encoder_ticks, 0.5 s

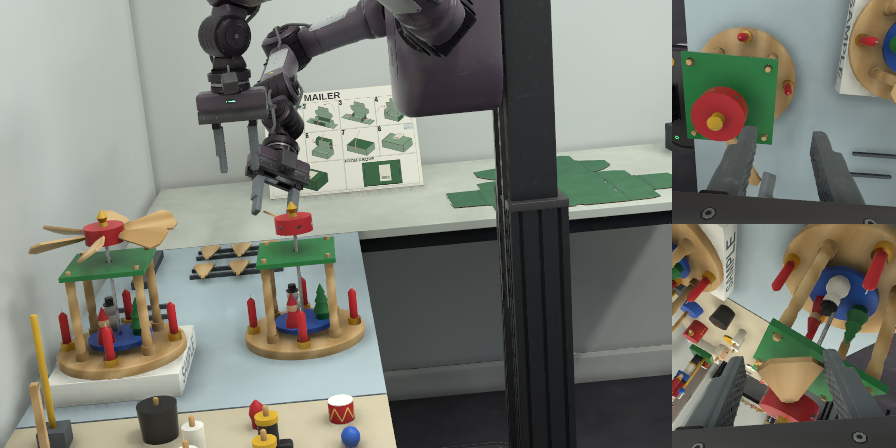R joints 74 28 -100 113 -28 -17 36, 381 143 201, 14 73 -67, -81 -30 -50, 58. L joints 135 56 -128 118 -80 21 56, 421 268 322, 0 0 -100, 100 -1 0, 40. Torso joints 782. Base. Camera 290 1902 649, -1 -96 -26, -100 3 -9
2891,2365,906,3336,1729,1852,2460,58,3585,2683,591,3394,1142,2286,2681,40,782,0,0,2048

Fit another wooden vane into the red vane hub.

2944,2277,909,3128,1665,2164,2300,58,3586,2684,591,3395,1142,2286,2681,40,782,0,0,2048
